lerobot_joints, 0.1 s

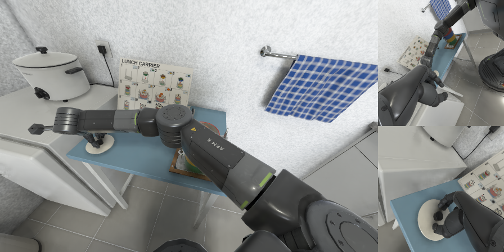R joints 96 -7 -94 52 -126 75 -101, 655 78 825, 0 0 -100, 97 -23 0, 43, tips 15 18 124, 23 76 125, 6 77 125, -10 40 66, -21 39 59. L joints 132 74 -87 95 132 -96 -40, 394 338 1102, 0 -1 -100, -25 97 -1, 5, tips 15 -32 124, 15 -62 126, 6 -43 74, -10 -40 66, -22 -39 59. Torso joints 192. Base. Head -31 35. Camera 144 -43 1282, 61 -43 -67, -52 -85 8
{"right_j1.pos": 95.6, "right_j2.pos": -6.9, "right_j3.pos": -93.9, "right_j4.pos": 52.0, "right_j5.pos": -126.3, "right_j6.pos": 75.4, "right_j7.pos": -101.5, "right_grip.pos": 45, "right_thumb_x.pos": 15.3, "right_thumb_y.pos": 17.9, "right_thumb_z.pos": 123.9, "right_index_x.pos": 23.3, "right_index_y.pos": 76.2, "right_index_z.pos": 125.3, "right_middle_x.pos": 5.9, "right_middle_y.pos": 76.6, "right_middle_z.pos": 124.7, "right_ring_x.pos": -9.5, "right_ring_y.pos": 40.4, "right_ring_z.pos": 65.9, "right_little_x.pos": -21.5, "right_little_y.pos": 39.1, "right_little_z.pos": 59.5, "left_j1.pos": 132.1, "left_j2.pos": 73.5, "left_j3.pos": -87.4, "left_j4.pos": 94.6, "left_j5.pos": 131.8, "left_j6.pos": -96.5, "left_j7.pos": -39.7, "left_grip.pos": 6, "left_thumb_x.pos": 15.4, "left_thumb_y.pos": -32.2, "left_thumb_z.pos": 124.4, "left_index_x.pos": 15.3, "left_index_y.pos": -61.7, "left_index_z.pos": 125.8, "left_middle_x.pos": 6.3, "left_middle_y.pos": -43.4, "left_middle_z.pos": 74.5, "left_ring_x.pos": -9.7, "left_ring_y.pos": -40.2, "left_ring_z.pos": 65.9, "left_little_x.pos": -21.6, "left_little_y.pos": -39.4, "left_little_z.pos": 59.5, "t1.pos": 191.9, "forward.pos": 0.0, "left.pos": 0.0, "turn_left.pos": 0.0, "pan.pos": -31.4, "tilt.pos": 34.6}

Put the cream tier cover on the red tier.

{"right_j1.pos": 95.7, "right_j2.pos": -6.6, "right_j3.pos": -93.9, "right_j4.pos": 52.6, "right_j5.pos": -126.2, "right_j6.pos": 75.3, "right_j7.pos": -101.7, "right_grip.pos": 45, "right_thumb_x.pos": 15.4, "right_thumb_y.pos": 17.6, "right_thumb_z.pos": 124.0, "right_index_x.pos": 23.3, "right_index_y.pos": 76.3, "right_index_z.pos": 125.3, "right_middle_x.pos": 5.9, "right_middle_y.pos": 76.7, "right_middle_z.pos": 124.7, "right_ring_x.pos": -9.5, "right_ring_y.pos": 40.4, "right_ring_z.pos": 66.0, "right_little_x.pos": -21.3, "right_little_y.pos": 39.1, "right_little_z.pos": 59.5, "left_j1.pos": 132.1, "left_j2.pos": 73.5, "left_j3.pos": -87.4, "left_j4.pos": 94.6, "left_j5.pos": 131.8, "left_j6.pos": -96.5, "left_j7.pos": -39.7, "left_grip.pos": 6, "left_thumb_x.pos": 15.2, "left_thumb_y.pos": -31.7, "left_thumb_z.pos": 124.5, "left_index_x.pos": 15.3, "left_index_y.pos": -61.6, "left_index_z.pos": 125.8, "left_middle_x.pos": 6.1, "left_middle_y.pos": -43.5, "left_middle_z.pos": 74.4, "left_ring_x.pos": -9.8, "left_ring_y.pos": -40.2, "left_ring_z.pos": 66.6, "left_little_x.pos": -21.2, "left_little_y.pos": -38.7, "left_little_z.pos": 59.7, "t1.pos": 191.9, "forward.pos": 0.0, "left.pos": 0.0, "turn_left.pos": 0.0, "pan.pos": -31.4, "tilt.pos": 34.6}
